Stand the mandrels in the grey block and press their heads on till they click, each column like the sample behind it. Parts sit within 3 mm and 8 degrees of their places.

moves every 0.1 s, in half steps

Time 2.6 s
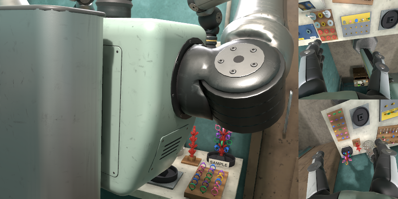C513 R549545490500600500417500556126t500425645i523574647m500574647r477574647e563465414 L443545505500600500583500444126t500576645i523426647m500426647r477426647e388459454

R500498496 L500498496
hold
L499498498500498500500
L495500498501494497500
L493502498500490496500
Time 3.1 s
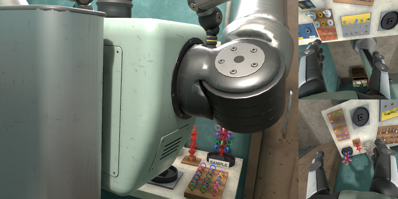C513 R549545490500600500417500556126t500425645i523574647m500574647r477574647e562465414 L443545505501600500585499447126t500576645i523426647m500426647r477426647e387460454

L489504498500486494500
L487508499499482492500
L486510497498480490500e473524497
L486514497496476489500e472526494
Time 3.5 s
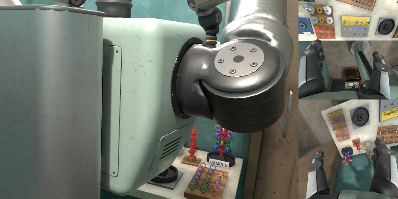C513 R549545490500600500417500556126t500425645i523574647m500574647r477574647e563465414 L440548506508600499591492460126t500576645i523426647m500426647r477426647e382464453

L488518496495472487500
L490520495494470485500
L492524495492470484500
L497530493490470485500
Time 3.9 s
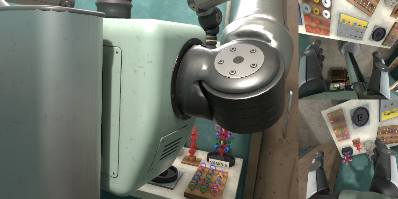C513 R549545490500600500417500556126t500425645i523574647m500574647r477574647e562465414 L438553505521598497596479482126t500576645i523426647m500426647r477426647e373474451

L505534492487468483500
L513536489485468482500e468566512
L521538488483468483500e472572517
L531540486481470484500e478574521
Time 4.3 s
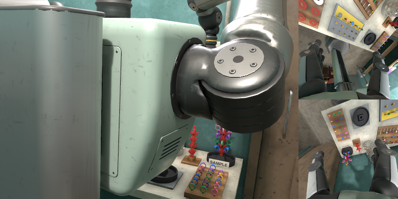C513 R549545490500600500417500556126t500425645i523574647m500574647r477574647e563465414 L441562504535593492593466509126t500576645i523426647m500426647r477426647e366488453

L541540484479472484500e485576527
L551540483477474485500e494580534
L561538479478476487500e501578536
L568534476477480490500e512572543
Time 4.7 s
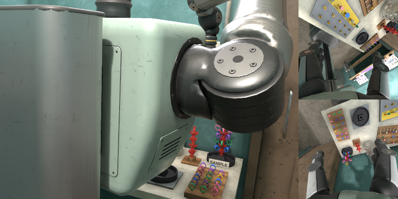C513 R549545490500600500417500556126t500425645i523574647m500574647r477574647e563465414 L454571500547587484585460533126t500576645i523426647m500426647r477426647e364505459

L576528473476484492500e519566550
L581524471474486495500e528562558
L584520468476488498500
L583516464477490502500
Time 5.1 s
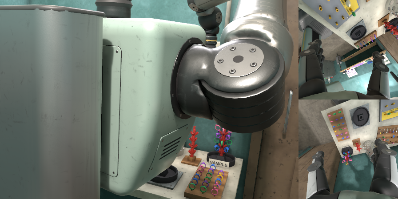C513 R549545490500600500417500556126t500425645i523574647m500574647r477574647e563465414 L472576494552581472580466549126t500576645i523426647m500426647r477426647e370518471

L582512462481492505500e550534558
L579510461482494509500e559514559
L577506460485494512500e564502561
L569504461489494515500e566498556
